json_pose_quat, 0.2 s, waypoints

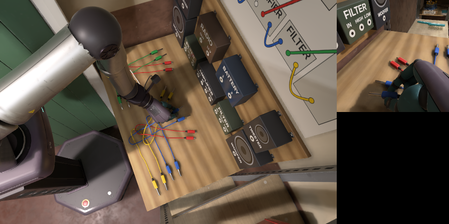R 566 1 39, 64 5 -77, 8 -100 0, 1, tips 14 36 124, 16 59 126, 6 45 63, -10 43 56, -22 42 51. Base. Camera 404 -233 892, 15 27 -95, 92 -38 4
{"arm": {"position": [0.566, 0.001, 0.039], "rotation": [0.013, -0.939, -0.040, -0.341], "gripper": 0.001, "thumb": [0.014, 0.036, 0.124], "index": [0.016, 0.059, 0.126], "middle": [0.006, 0.045, 0.063], "ring": [-0.010, 0.043, 0.056], "little": [-0.022, 0.042, 0.051]}, "base": [0.000, 0.000, 0.000]}

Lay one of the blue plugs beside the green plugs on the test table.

{"arm": {"position": [0.554, 0.013, 0.046], "rotation": [0.039, -0.933, -0.114, -0.338], "gripper": 0.000, "thumb": [0.016, 0.046, 0.121], "index": [0.018, 0.048, 0.123], "ring": [-0.011, 0.044, 0.055]}}
